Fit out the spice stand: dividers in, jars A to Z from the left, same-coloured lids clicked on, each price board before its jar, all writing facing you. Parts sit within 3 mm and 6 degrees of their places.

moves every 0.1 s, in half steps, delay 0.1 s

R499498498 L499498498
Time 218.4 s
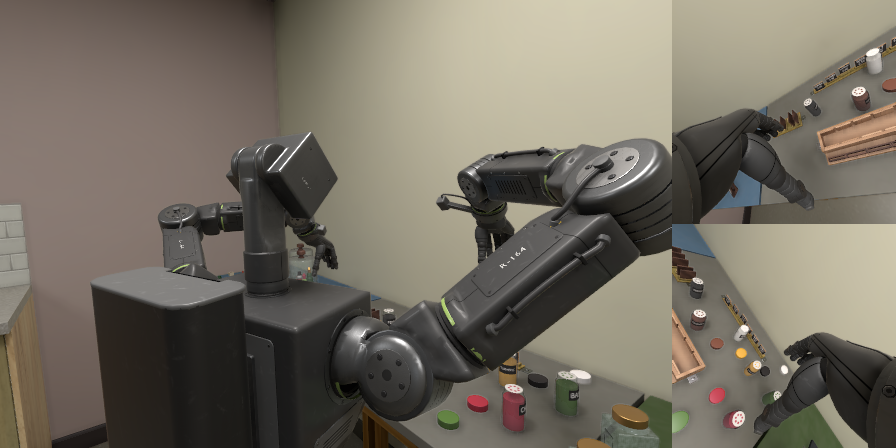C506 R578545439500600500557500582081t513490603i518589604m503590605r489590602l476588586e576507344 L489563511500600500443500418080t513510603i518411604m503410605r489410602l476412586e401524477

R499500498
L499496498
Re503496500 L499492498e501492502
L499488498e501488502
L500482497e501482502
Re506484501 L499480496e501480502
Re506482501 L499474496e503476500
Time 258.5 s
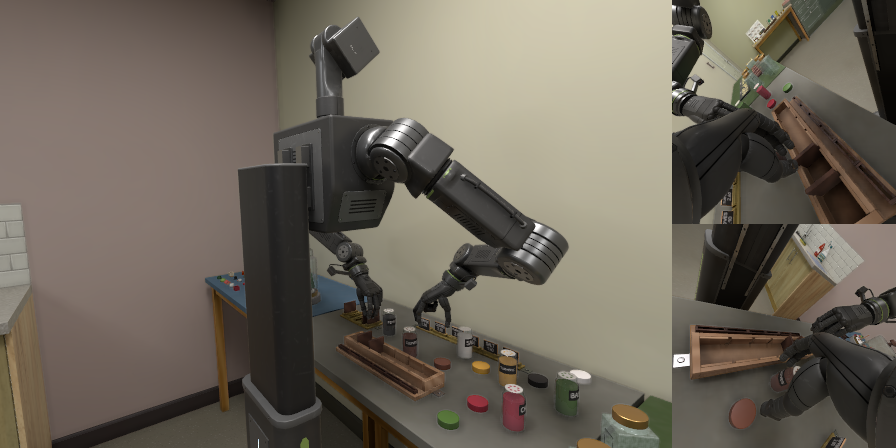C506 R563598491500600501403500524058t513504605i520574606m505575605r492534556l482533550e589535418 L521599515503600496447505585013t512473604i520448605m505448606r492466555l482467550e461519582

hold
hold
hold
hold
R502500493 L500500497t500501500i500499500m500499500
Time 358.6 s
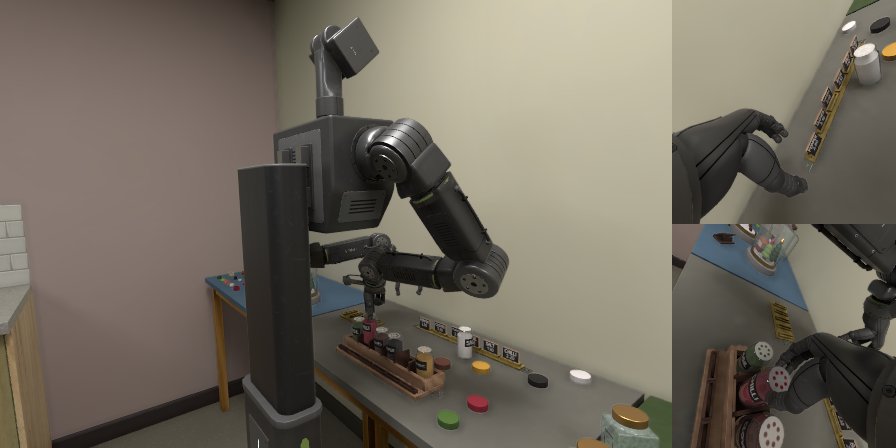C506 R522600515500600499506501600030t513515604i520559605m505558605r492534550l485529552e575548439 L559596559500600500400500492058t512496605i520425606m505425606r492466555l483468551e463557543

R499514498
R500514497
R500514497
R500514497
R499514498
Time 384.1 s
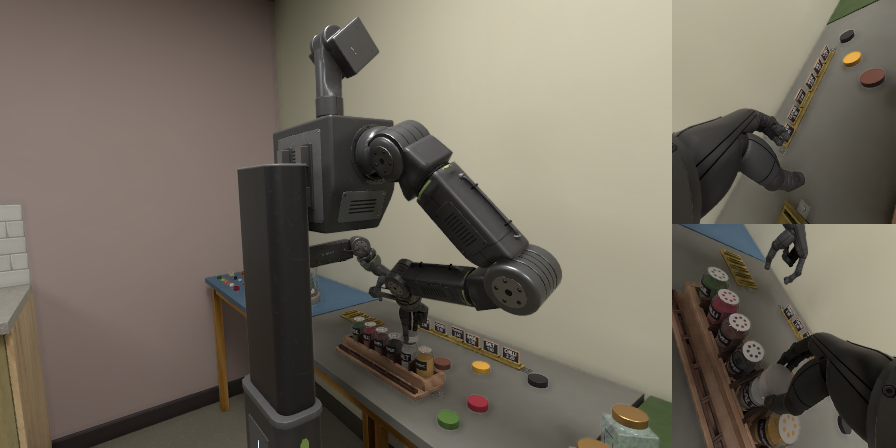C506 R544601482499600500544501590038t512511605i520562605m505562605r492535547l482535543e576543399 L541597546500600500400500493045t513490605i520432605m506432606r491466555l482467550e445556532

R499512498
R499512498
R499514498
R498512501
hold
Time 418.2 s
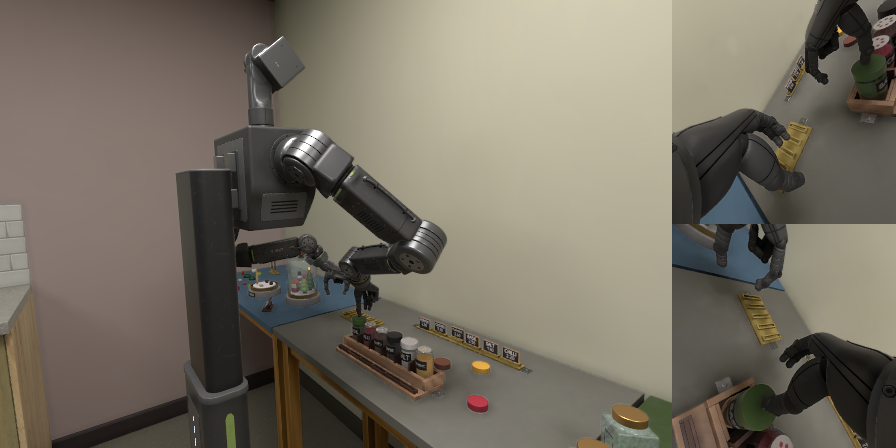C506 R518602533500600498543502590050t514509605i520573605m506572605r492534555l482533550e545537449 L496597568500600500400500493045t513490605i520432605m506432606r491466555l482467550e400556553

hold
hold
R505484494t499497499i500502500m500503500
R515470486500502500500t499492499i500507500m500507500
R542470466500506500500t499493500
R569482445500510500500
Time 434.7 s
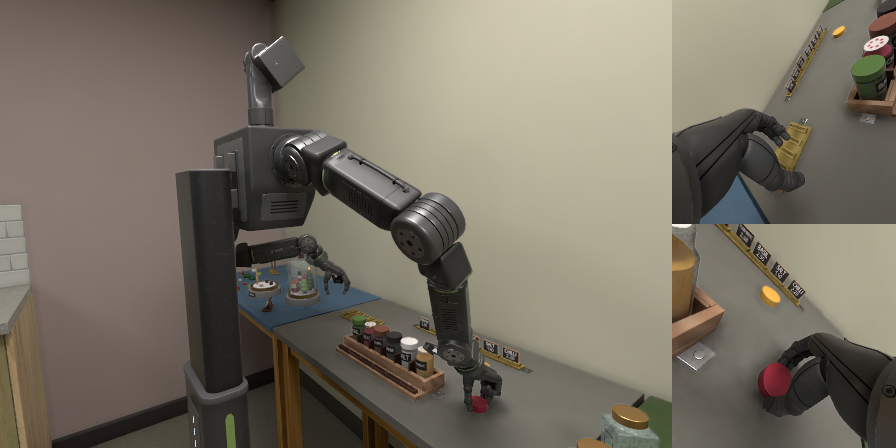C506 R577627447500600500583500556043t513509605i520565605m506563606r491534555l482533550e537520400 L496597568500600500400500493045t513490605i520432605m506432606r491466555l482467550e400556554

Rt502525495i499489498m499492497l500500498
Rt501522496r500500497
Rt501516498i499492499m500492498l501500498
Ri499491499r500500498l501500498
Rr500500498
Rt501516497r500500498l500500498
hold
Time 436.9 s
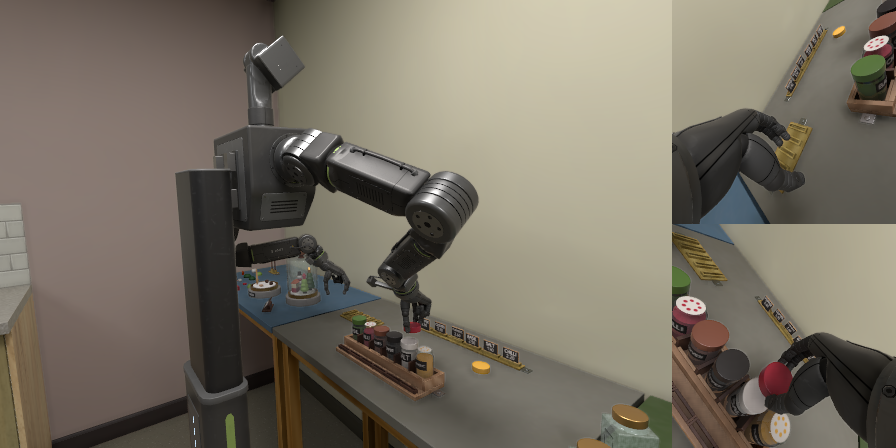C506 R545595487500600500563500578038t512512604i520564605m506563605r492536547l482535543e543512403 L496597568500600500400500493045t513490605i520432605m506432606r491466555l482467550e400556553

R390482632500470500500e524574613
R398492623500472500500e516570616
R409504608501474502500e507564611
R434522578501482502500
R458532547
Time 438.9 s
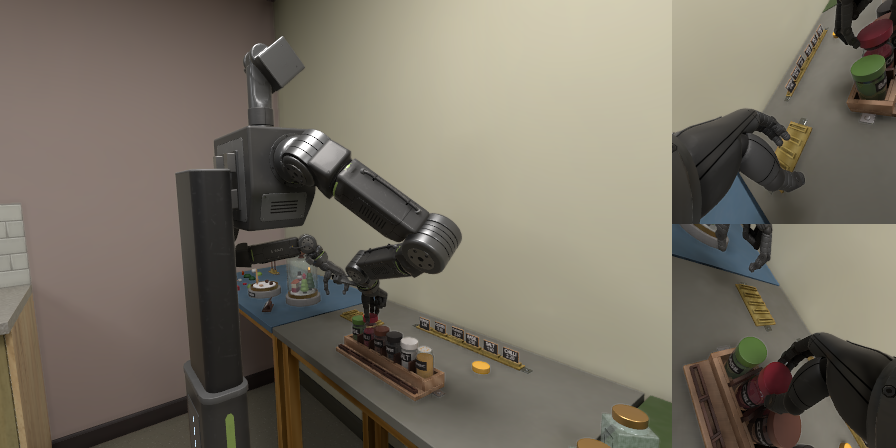C506 R522601515499600502543499590038t513512604i520564605m506563605r492536547l482535543e546532430 L496597568500600500400500493045t513490605i520432605m506432606r491466555l482467550e400556553

R497514500
R499514498
R499514498
R499514498
R499514498
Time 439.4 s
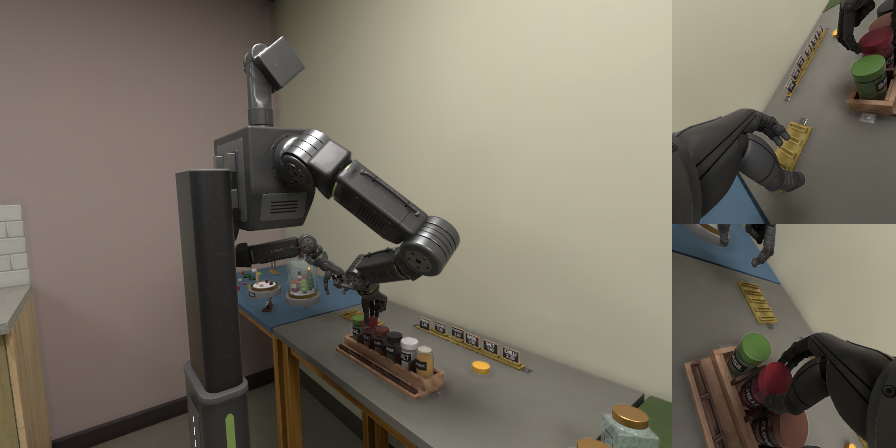C506 R522604515499600502543499590038t513512604i520564605m506563605r492536547l482535543e545533430 L496597568500600500400500493045t513490605i520432605m506432606r491466555l482467550e400556553

R499514498
R497512500
hold
hold
hold
Rt502518497i499491498m500492498
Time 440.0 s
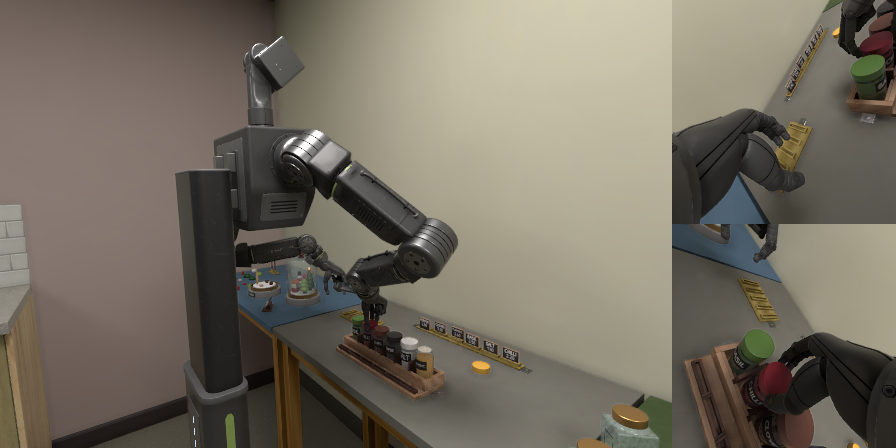C506 R522606515499600502543499590038t512512604i520564605m506563605r492536547l482535543e544534430 L496597568500600500400500493045t513490605i520432605m506432606r491466555l482467550e400556553

R500500500t500506499i500497499m500497499
Rt500499500i500501500m500501500
R499498498t500499500i500502500
Rt500499500i500502500m500502500
Rt500499500i500503500m500503500
R497490500t500495500i500506500m500507500r500499501l500500501
R497482500t500494500i500506500m500508500
R500472503t500497500m500506500r500500504l500498504
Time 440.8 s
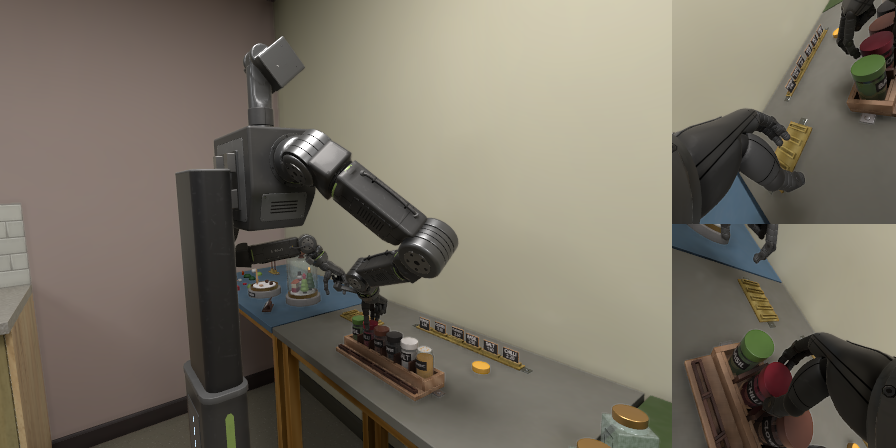C506 R522605515499600502543499590049t512507604i520569605m506569605r492535547l482535543e544534430 L496597568500600500400500493045t513490605i520432605m506432606r491466555l482467550e400556553

R503470508i500502500r500499504l500499503e513486507
R507474520r500499506l501499505e515488519
R513484533
R514498537r500499504l501499503
R514512535r500500502l500500501
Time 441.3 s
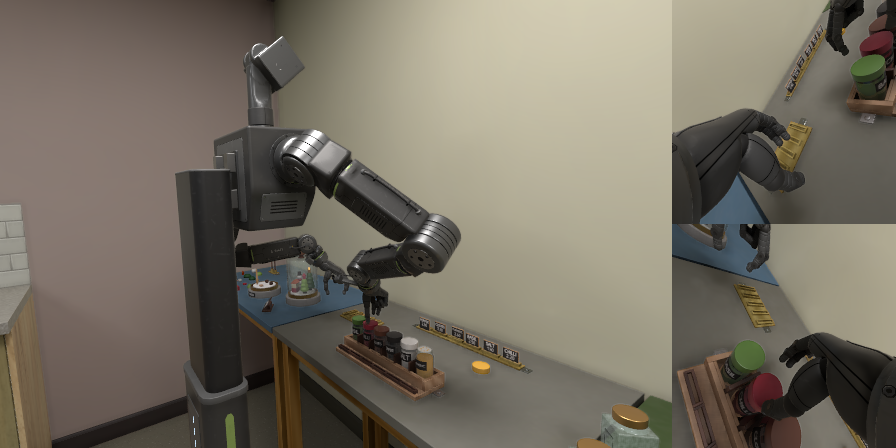C506 R523601518499600502543499590054t512506604i520572605m506573605r492534554l482533549e546532432 L496597568500600500400500493045t513490605i520432605m506432606r491466555l482467550e400556553

R509520521l500500501
R503524510l500500501
R501524502
R500526500
R500526497t501504501
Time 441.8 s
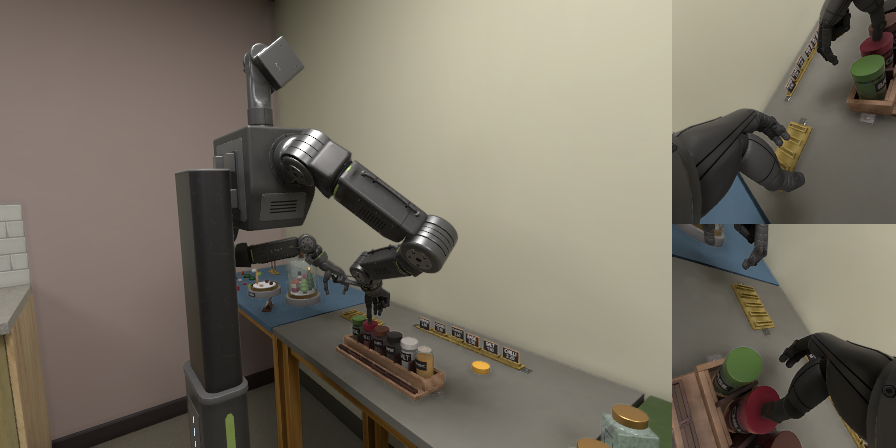C506 R525603522499600501543499590057t511503604i520572605m506573605r492534555l482533550e546533436 L496596568500600500400500493045t513490605i520432605m506432606r491466555l482467550e400556553

R500524497
R501516494t503505501
R501506494t503506501
R501496494t504507501
R499488496t503507501
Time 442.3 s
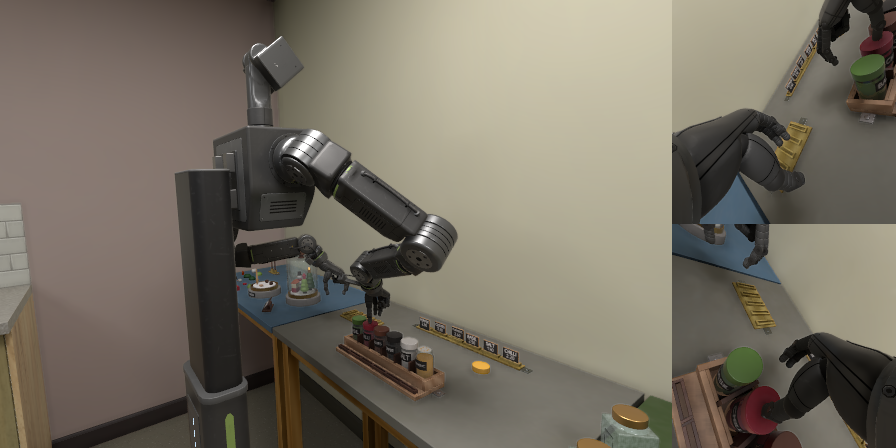C506 R525603522498600500543501590057t512503604i520572605m506573605r492534555l482533550e547533437 L496597568500600500400500493045t513490605i520432605m506432606r491466555l482467550e400556553

R498486497t503507501
hold
Rt499499500
Rt498497499
Rt498496499
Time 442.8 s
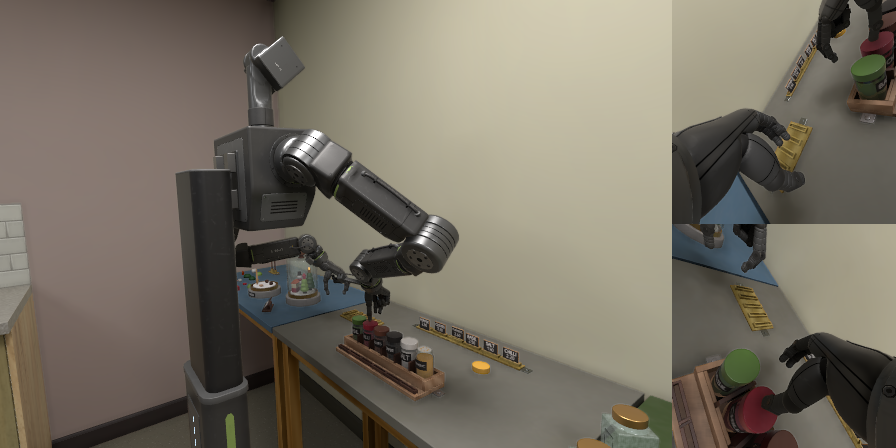C506 R525601522499600502543499590051t514509605i520572605m506573605r492534555l482533550e547533435 L496597568500600500400500493045t513490605i520432605m506432606r491466555l482467550e400556553

hold
hold
hold
R508482494500502500500t500495500i500505500m500505500
R523468487500506500500t500493500i500507500m500507500e516474488
R557470472500514500500
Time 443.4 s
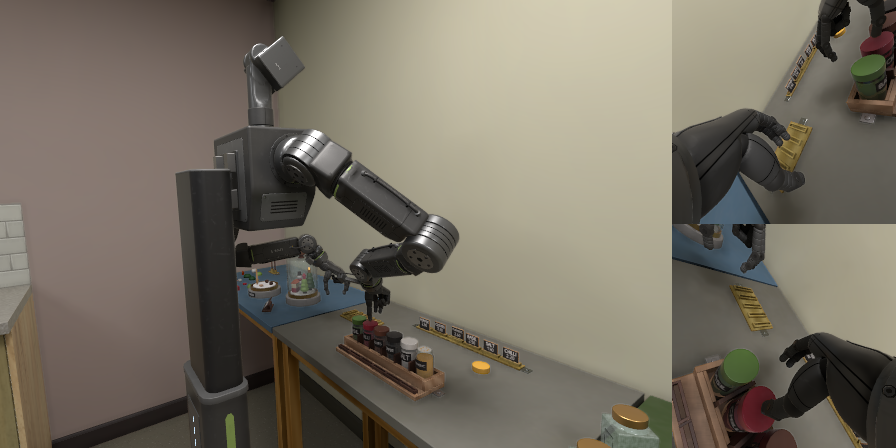C506 R525600522499600502544499590058t513504604i520575605m506575605r492534555l482533550e547533435 L496597568500600500400500493045t513490605i520432605m506432606r491466555l482467550e400556553

R592484455500520500500
R619510439500526500500
R635528429499530498500
R641542425499532498500e501470452
R644548425499532498500
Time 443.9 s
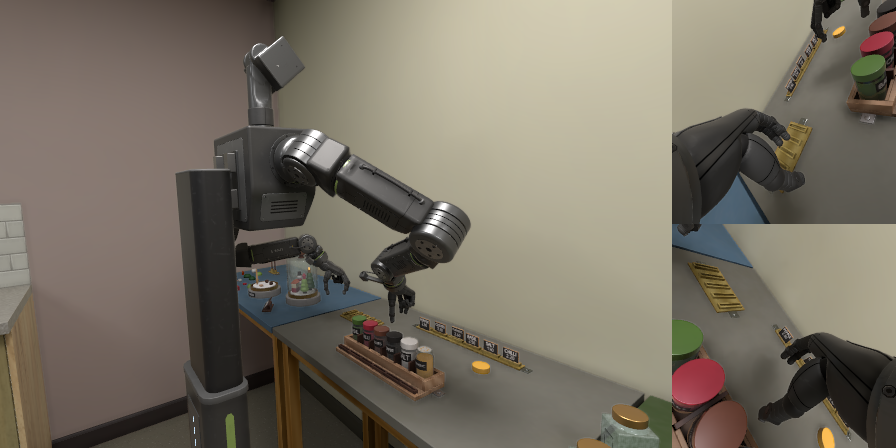C506 R545600512499600502557499582068t513499604i520579605m506580605r492534555l482533550e549526426 L496597568500600500400500493045t513490605i520432605m506432606r491466555l482467550e400556553

R645550426499532498500
R645550426499532498500
R644552425499532498500
R644550425499532498500
R635550429499530498500e505502516
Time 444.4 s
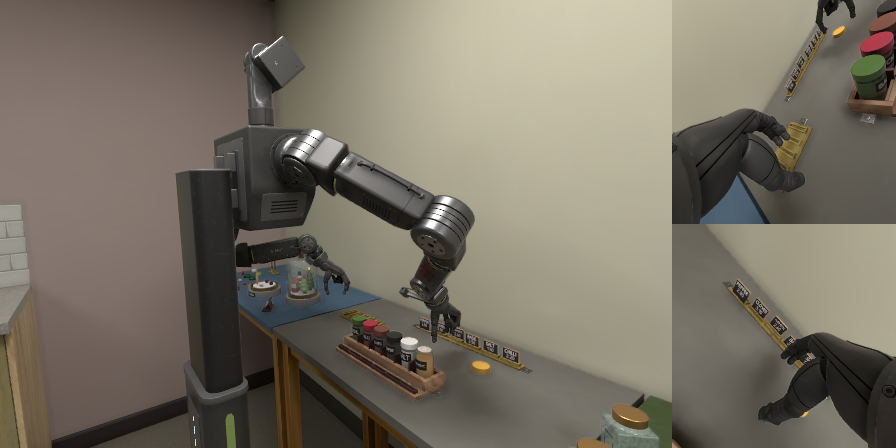C506 R574611498499600501573500568068t513499604i520579605m506580605r492534555l482533550e549522421 L496597568500600500400500493045t513490605i520432605m506432606r491466555l482467550e400556553

R621550435499528498500
R589550452499520498500
R554548471499514498500
R523534487
hold
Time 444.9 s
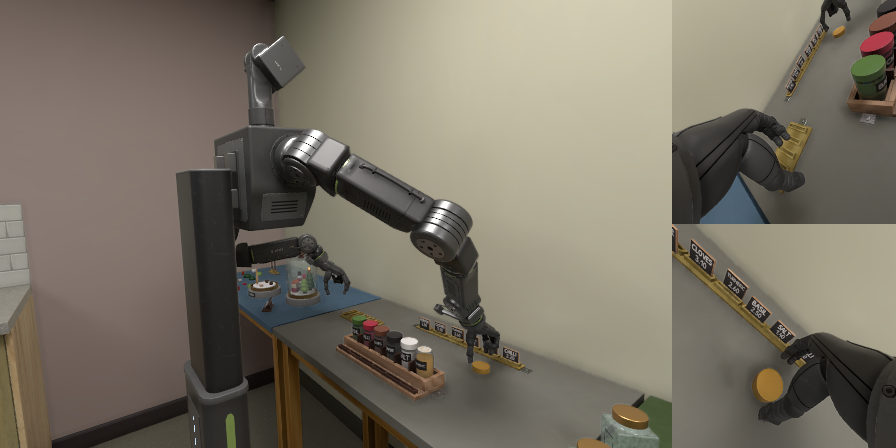C506 R593621487499600500583500556068t513499604i520579605m506580605r492534555l482533550e549525425 L496597568500600500400500493045t513490605i520432605m506432606r491466555l482467550e400556553

R502506499
hold
hold
R497500500
R497502500t500504500i500497500m500497500
R497510500t500506500i500495500m500495500
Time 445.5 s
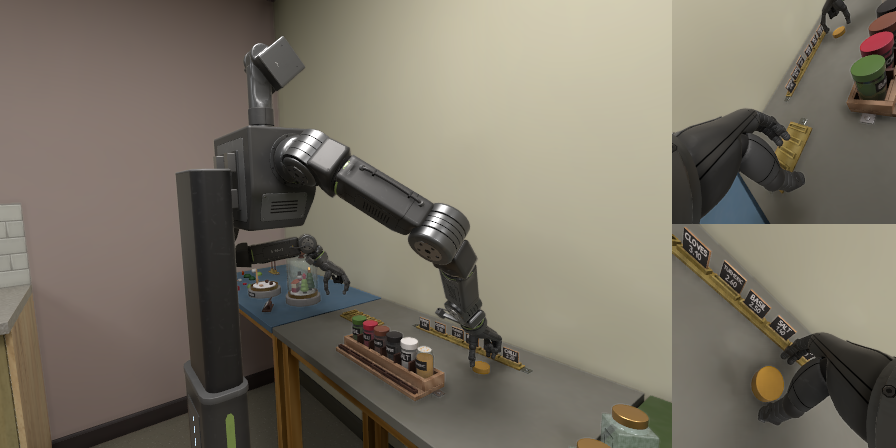C506 R594622487500600500583500556068t513499604i520579605m506580605r492534555l482533550e549527427 L496597568500600500400500493045t513490605i520432605m506432606r491466555l482467550e400556553

R497520500t500506500i500495500
R497526500t500506500i500495500m500495500
R497524500t500506500i500495500m500495500
R497518500t500505500i500495500m500495500
Rt500505500i500495500m500495500
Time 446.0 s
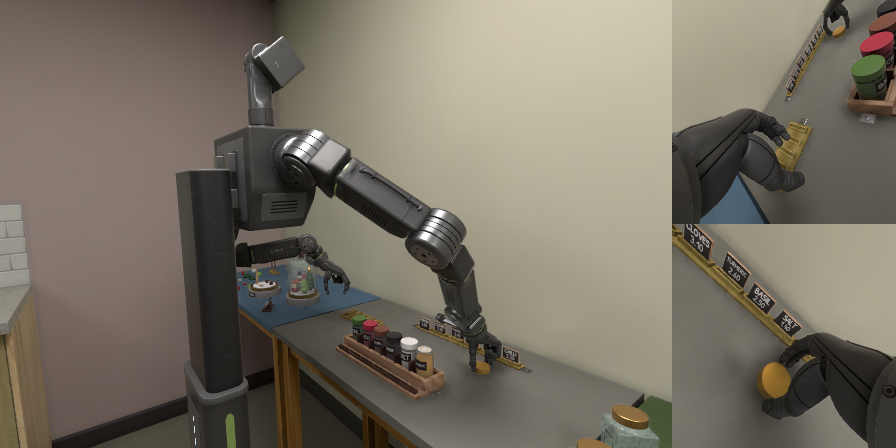C506 R594627487500600500583500556051t513508604i520571605m506572605r492534555l482533550e547529429 L496597568500600500400500493045t513490605i520432605m506432606r491466555l482467550e400556553

Rt500505500i500495500m500495500
Ri500495500m500495500
Rt500504500i500495500m500495500
R498498501t500499500i500501500m500495500
Ri500501500m500495500
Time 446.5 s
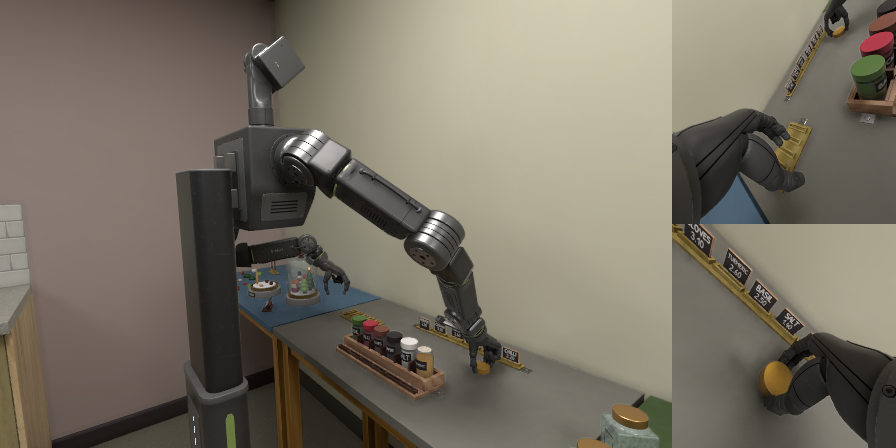C506 R594627487500600500583500556041t513511604i520566605m506565605r492534555l482533550e547530429 L496597568500600500400500493045t513490605i520432605m506432606r491466555l482467550e400556553

Rt500506500i500497500m500498500
Rt501517498i499492499m500495498r500500498l500500498
Rt502526495i499488498m499491497
Rt502525494i499488498m499489496r500500497l501500498
Rt502525494i499486498m499488497l501500498
Rr500500498
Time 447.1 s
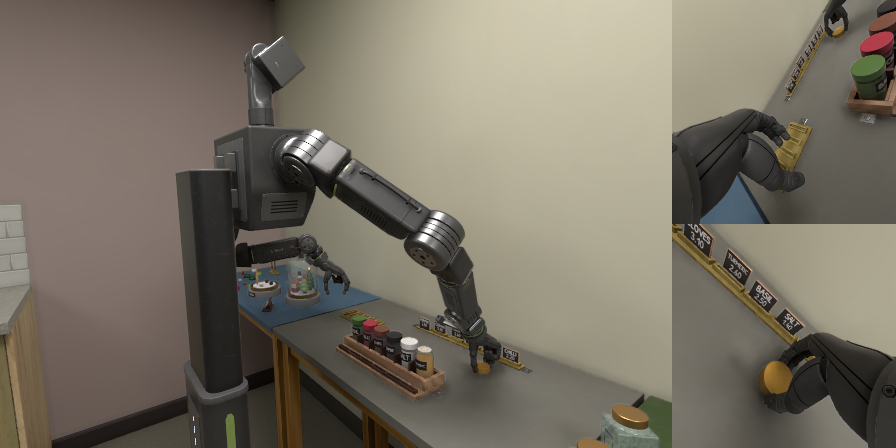C506 R594627487500600500583500556038t513514604i520565605m505564605r492534553l482533548e547530429 L496597568500600500400500493045t513490605i520432605m506432606r491466555l482467550e400556553

Rr500500498l500500498
Ri499486497r500500498l500500498
hold
Rr500500498l500500498
R497490500
R493480498500498500500
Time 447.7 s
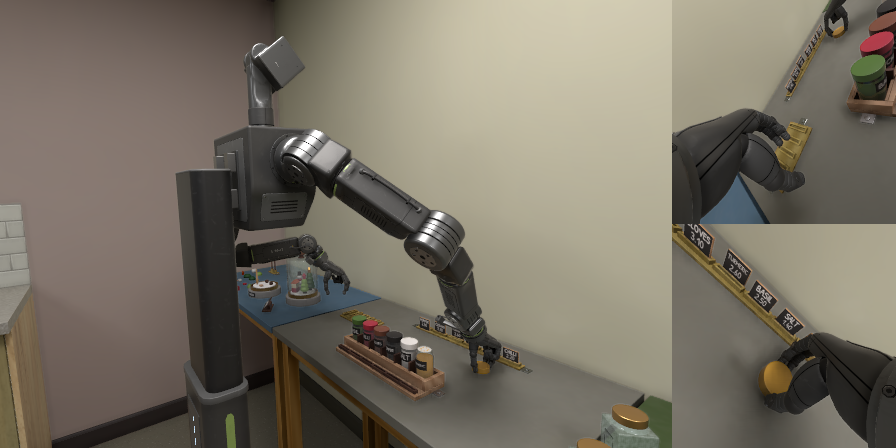C506 R594627487500600500583500556038t513513605i520565605m505563605r492534550l482533545e547530429 L496597568500600500400500493045t513490605i520432605m506432606r491466555l482467550e400556553

R478462491500492500500r499501498l500501499
R459446483500486500500
R430430471500476500500
R405420462500468500500
R386412454500460500500
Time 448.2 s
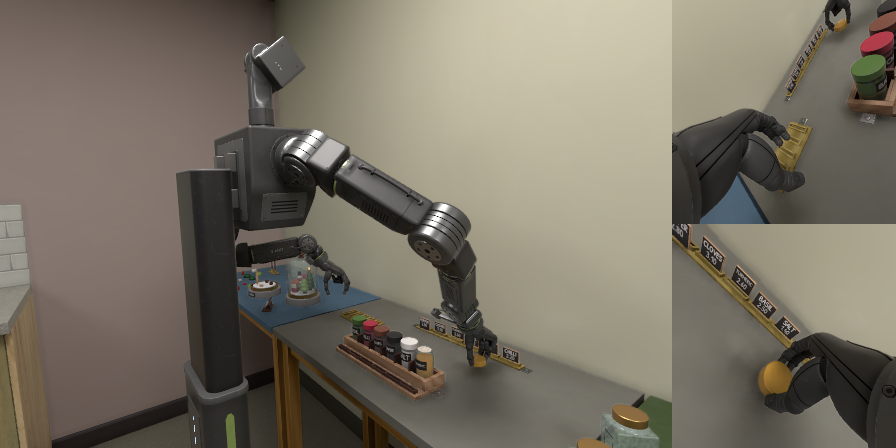C506 R589620485500600500579500561038t513513605i520565605m505563605r491535548l482534544e548525421 L496597568500600500400500493045t513490605i520432605m506432606r491466555l482467550e400556553

R378408452500456500500
R374406451501456502500
R374410451500456503500
R379422454500458503500
R390440458500462503500
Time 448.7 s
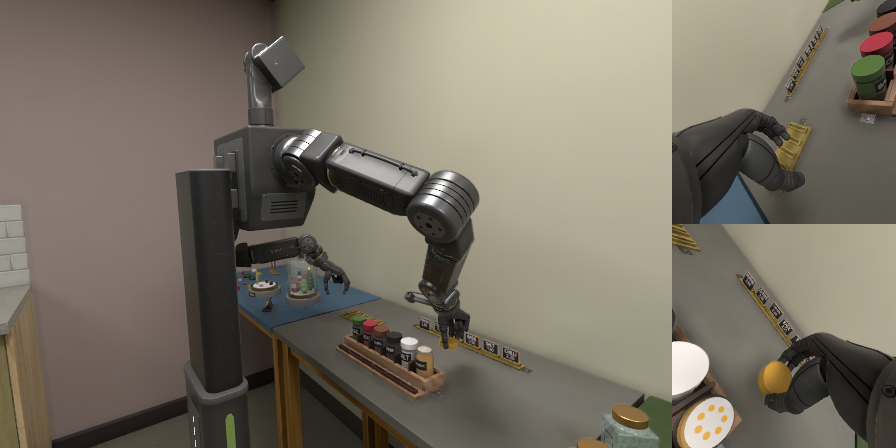C506 R567603476501600500560500580038t513513605i520565605m505563605r491535548l482534543e543510401 L496597568500600500400500493045t513490605i520432605m506432606r491466555l482467550e400556553

R417474470501472502500
R447506480501482502500
R473518491
R488516497
hold
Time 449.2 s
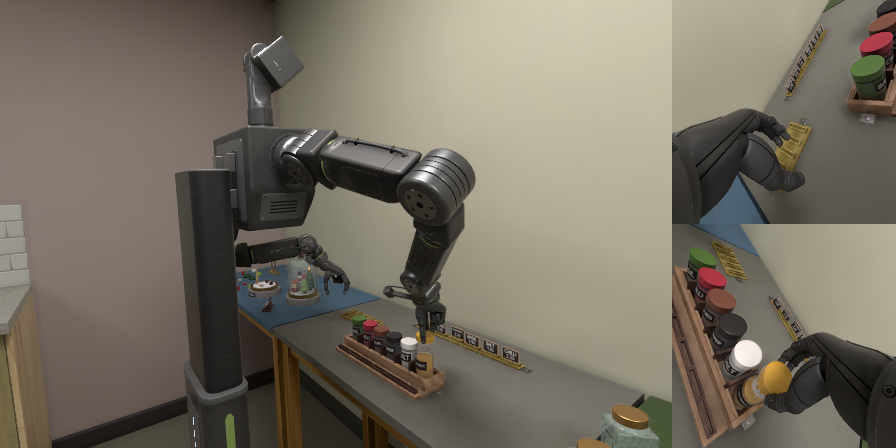C506 R552597470500600500545500589038t513513605i520565605m505563605r491535548l482534543e539503394 L496596568500600500400500493045t513490605i520432605m506432606r491466555l482467550e400556554

hold
hold
hold
hold
Rt501525493i498487497m501489496r500501499l500501499
R499500498499500498500
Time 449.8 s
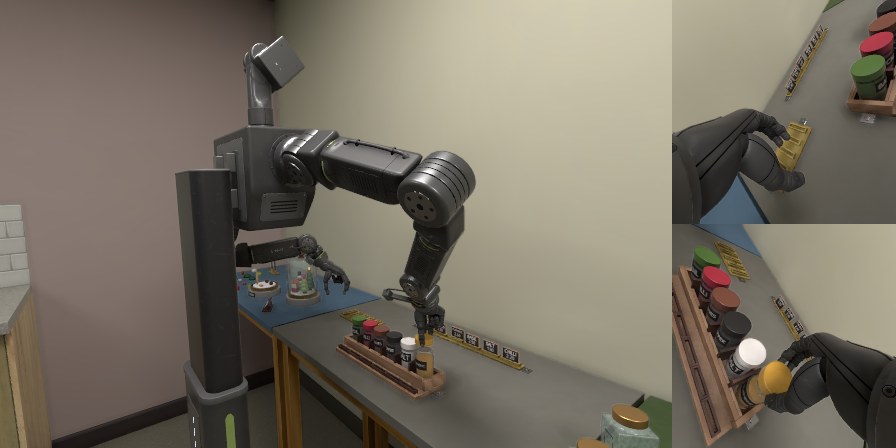C506 R552599470500600500544500590038t513513605i520565605m505563605r491535548l482534543e539504394 L496597568500600500400500493045t513490605i520432605m506432606r491466555l482467550e400556553

R499502498498500497500
R499506498e508498507
R497508500e506504508
R497510500
R497512500
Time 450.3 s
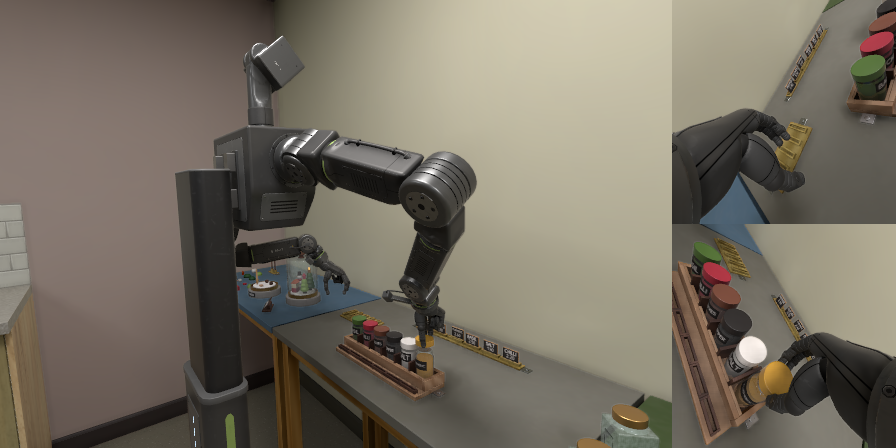C506 R552600470501600499544500590038t511514604i520565605m506564605r491535547l482535543e539504395 L496597568500600500400500493045t513490605i520432605m506432606r491466555l482467550e400556553

R497514500
R497512500
R497512500t503525494m499488497r500501500
R497512500
R497514500
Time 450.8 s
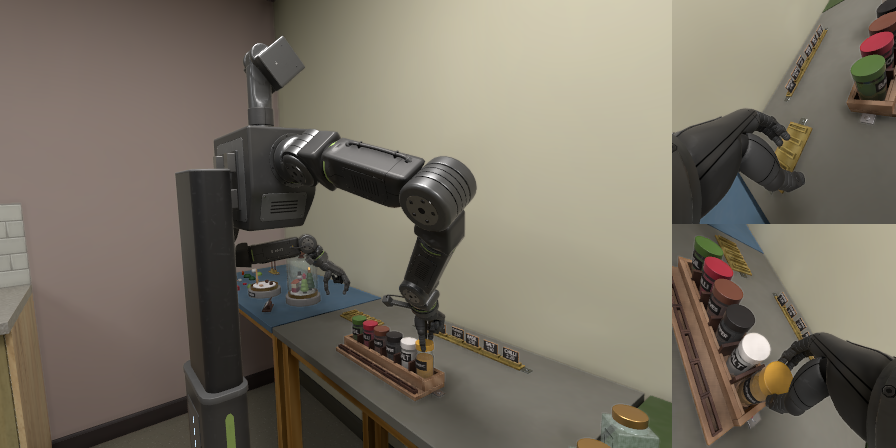C506 R552602470501600499544500590038t511513604i520565605m506564605r491536547l482535543e540506396 L496597568500600500400500493045t513490605i520432605m506432606r491466555l482467550e400556553

R497514500
R497512500
R497512500
R497508500
hold
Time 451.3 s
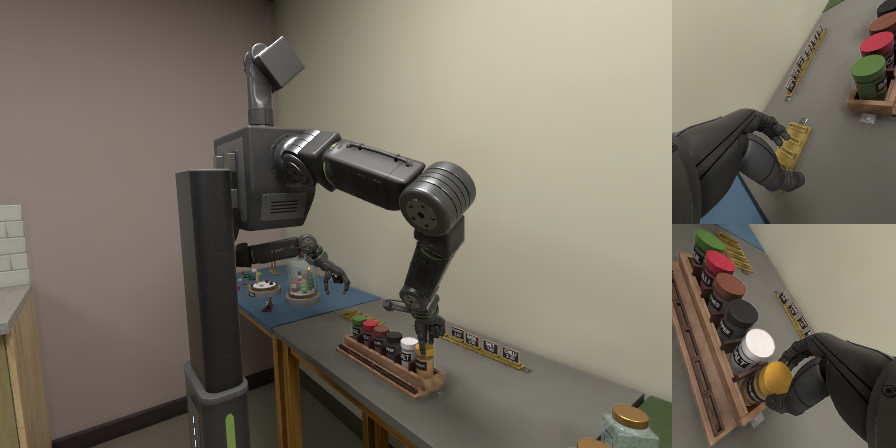C506 R552605470501600499544500590038t511513604i520565605m505564605r492536547l482535543e540508397 L496597568500600500400500493045t513490605i520432605m506432606r491466555l482467550e400556554

hold
Rt504525494
hold
hold
Rt501513498i499493499m500494498
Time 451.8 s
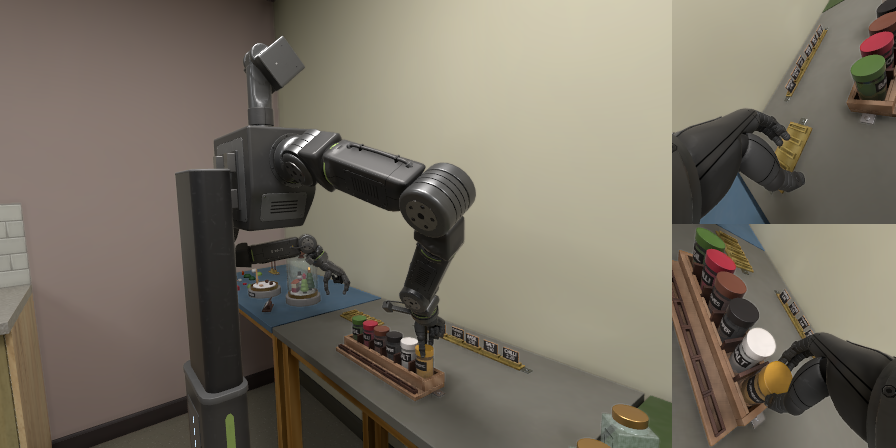C506 R552606470501600499544500590038t513513604i520565605m505563605r492536547l482535543e540508397 L496597568500600500400500493045t513490605i520432605m506432606r491466555l482467550e400556553

R497498500t499500500i501500500m500501500
Rt499499500i500501500
Rt499499500i500502500m500502500
Rt500499500i499502500m500502500
R497496500t500498500i500503500m500503500
R497490500t500493500i500507500m500507500r500499503l500499503
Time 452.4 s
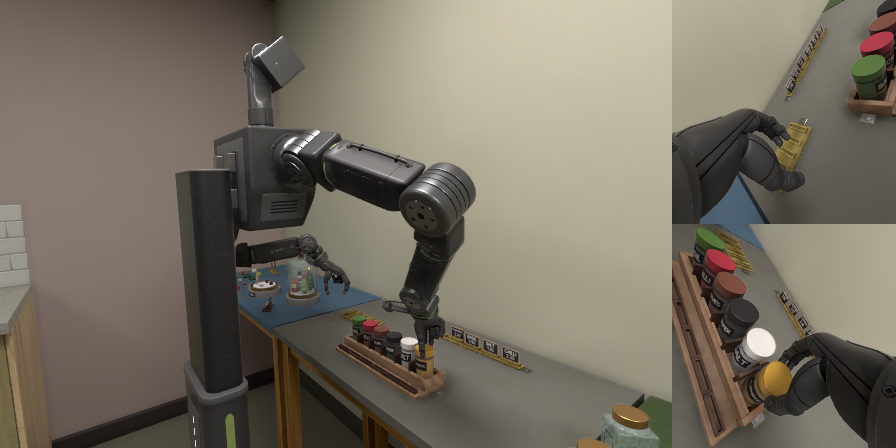C506 R552606470501600499544500590043t512511604i519567605m505566605r492536547l482535543e540508397 L496597568500600500400500493045t513490605i520432605m506432606r491466555l482467550e400556553

R498482501t501495500i500505500
R500476503i500503500r500498506l500498505
R502472509r500500503l500500503
R509476521r500500503
R514484535r500500502l501500501
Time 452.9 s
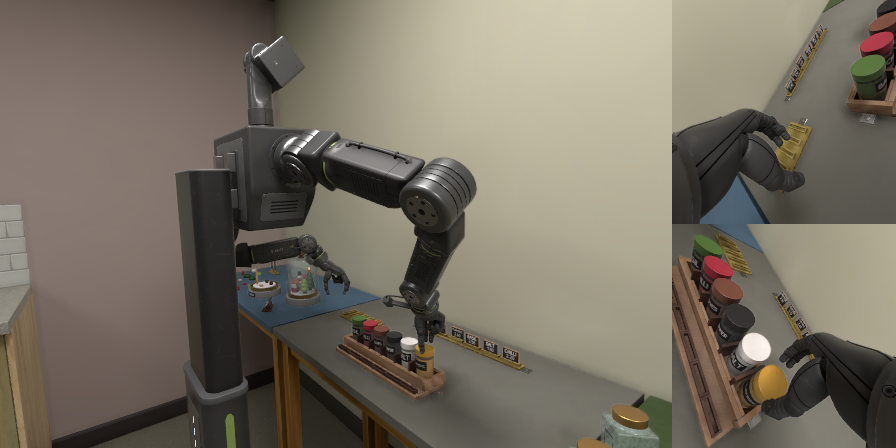C506 R552602471501600499544500590054t513506604i520573605m505573605r492535552l481534547e540506396 L496597568500600500400500493045t513490605i520432605m506432606r491466555l482467550e400556553

R515498539l500500501
R514512537r500500502
R509520526l500500501
R503524513r500500501
R500524503r500499501
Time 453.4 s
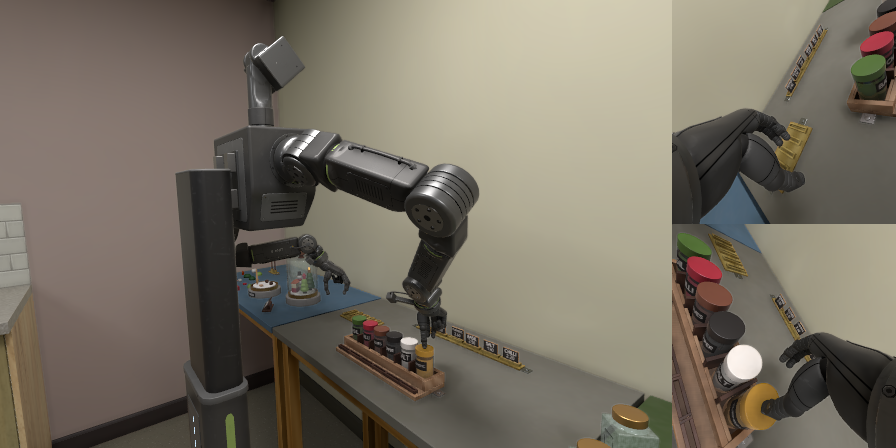C506 R555603477501600499544500590056t513504604i520573605m505573605r492535555l481534549e543509400 L496597568500600500400500493045t513490605i520432605m506432606r491466555l482467550e400556553

R497526500t500503500l501500501
R500526497500500500500t501505501
R502522496t503505501
R505514496l500499500
R504504495t505506501
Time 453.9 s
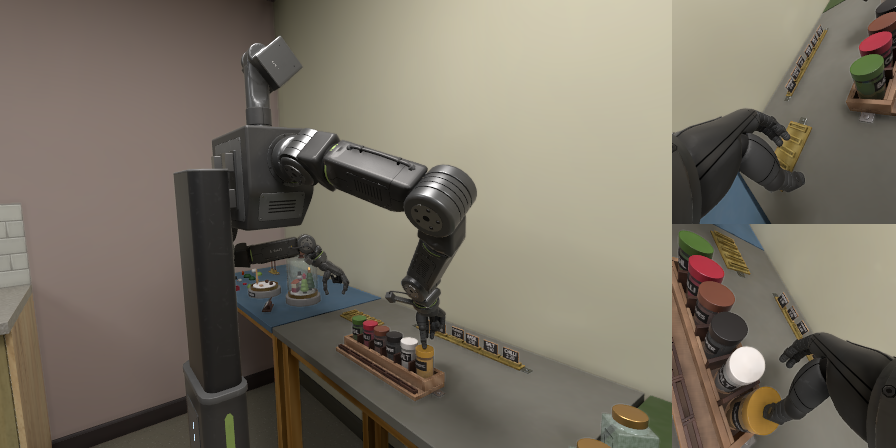C506 R554603478500600496544503590057t509503604i520573605m505573605r492534556l482533550e544510402 L495597569501600500400501493045t513490605i520432605m506432606r491466555l482467550e400556553

R504494495t506506501
R502486496t506507501
R502486499
R498488501
Rt499498500
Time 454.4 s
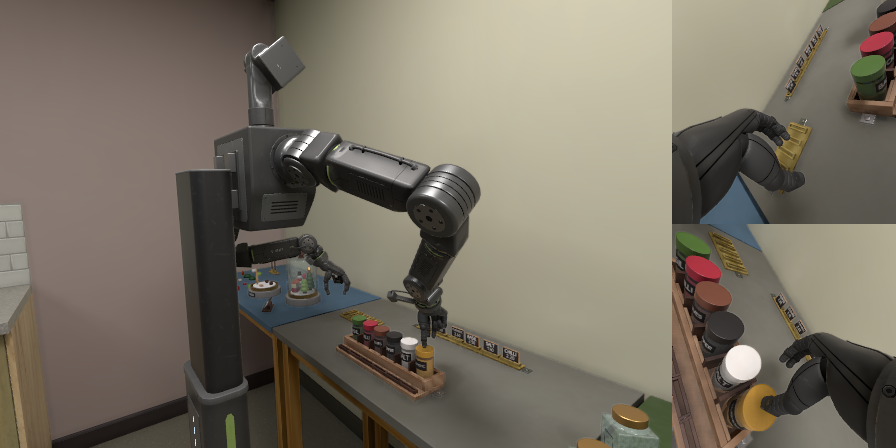C506 R555602477500600498544502590051t515509605i520573605m505573605r492534556l482533550e543509401 L496597568500600500400500493045t513490605i520432605m506432606r491466555l482467550e400556554

Rt497497500
hold
Rt498498500
R502498499t499502500i500497500m500497500
R515494503502504499500t500508500i500491500m500492500
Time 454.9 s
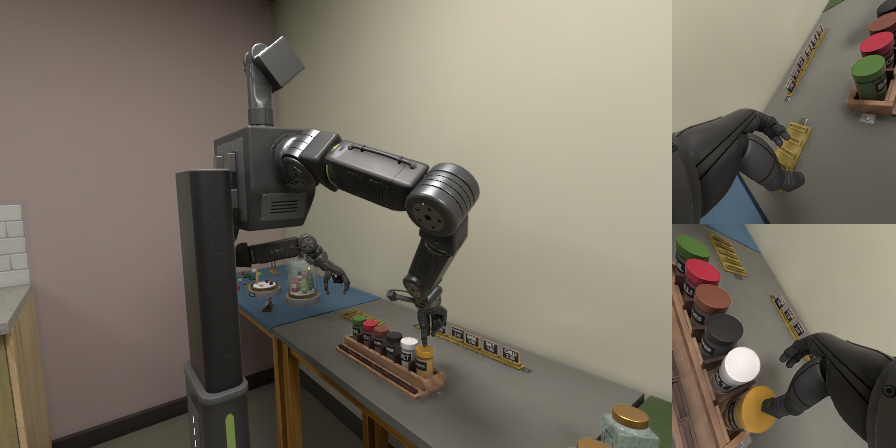C506 R555602477501600499544501590053t513507605i520573605m505573605r492534556l482533550e543508400 L496596568500600500400500493045t513490605i520432605m506432606r491466555l482467550e400556554

R537492509503510498500t500511500i500488500m500488500
R573498517506518495500t500510500i500488500m500488500
R604510524509524496500t500510500i500488500m500488500e520514533
R632520530512530493500t500509500i500495500m500495500
R647524534512534493500t500504500i500495500m500495500
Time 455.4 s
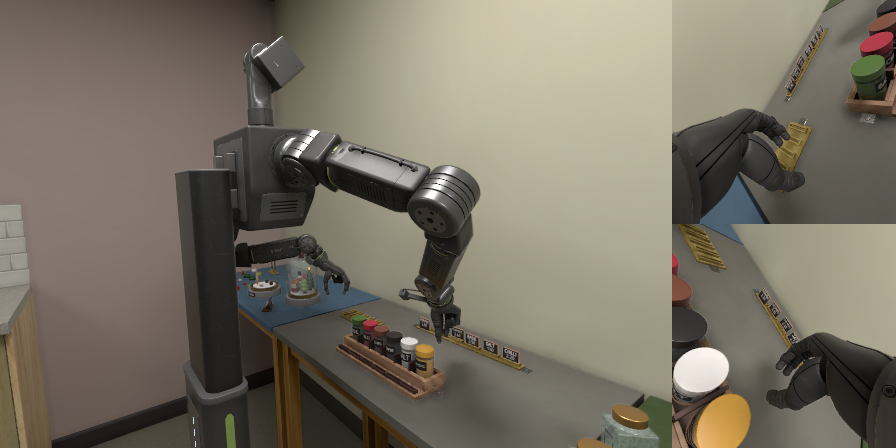C506 R567602480502600502552497585024t513520605i520556605m505557605r492534556l482533550e544509403 L496596568500600500400500493045t513490605i520432605m506432606r491466555l482467550e400556554

R655526535513538490500i500499500m500499500
R658526535513538490500t500506498i500495499m500495499r500500499
R658526535511540489500t500502500i500499500m500499500r500501500
R654526536511538489500t501508498i500497499m500496499r500500499
R641528533509536488500t500499500i500501500m500501500r500500501
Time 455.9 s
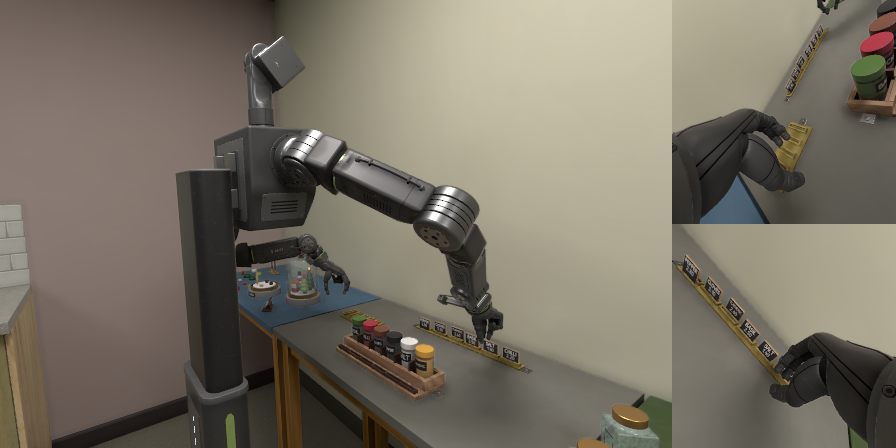C506 R598608487509599509571487569014t513526604i520552605m505553605r492534555l482533550e549518416 L496596568500600500400500493045t513490605i520432605m506432606r491466555l482467550e400556553

R620532529507532490500t500499500
R583538520506522491500i500502501
R547544512
R518548504
R503548500
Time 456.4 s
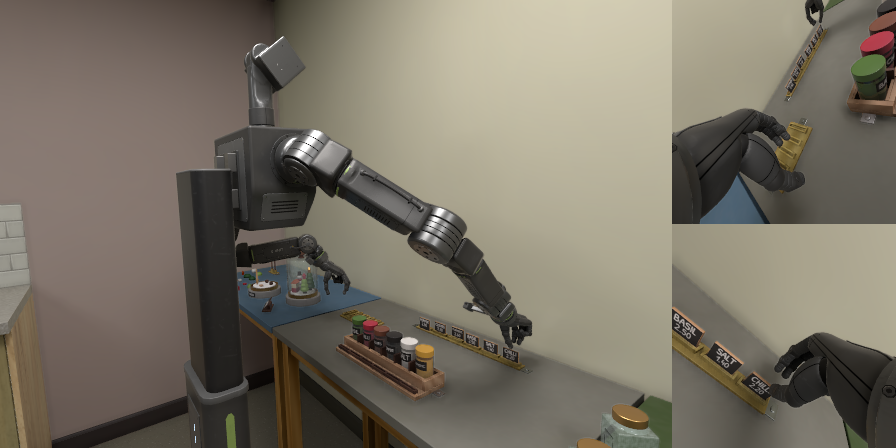C506 R618615492515598511580481556015t513526604i520554606m505553605r492534556l482533550e550528434 L496597568500600500400500493045t513490605i520432605m506432606r491466555l482467550e400556553

R497534500
hold
R497506500
hold
hold
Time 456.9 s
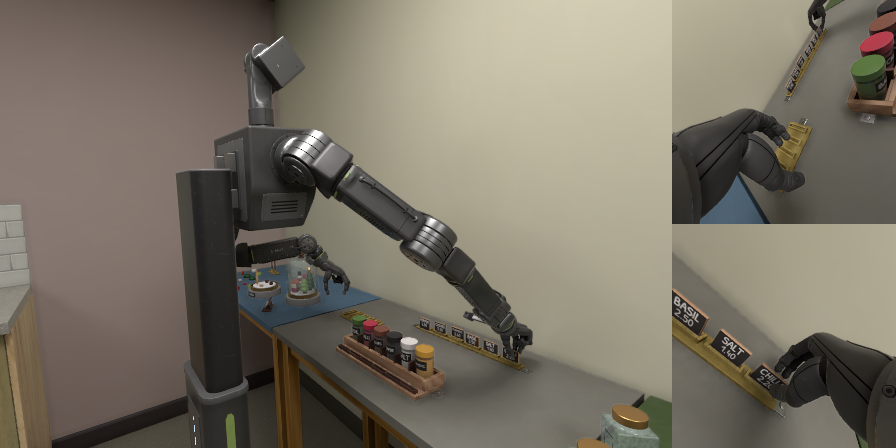C506 R619620492516598511581480556015t513526604i520554606m505554605r492534556l482533550e547534441 L496597568500600500400500493045t513490605i520432605m506432606r491466555l482467550e400556553

hold
R497500500t500504500i500494500m500495500
R497502500
Rt500504500i500494499
Rt500504500i500493499m500495500
Ri500494500m500495500
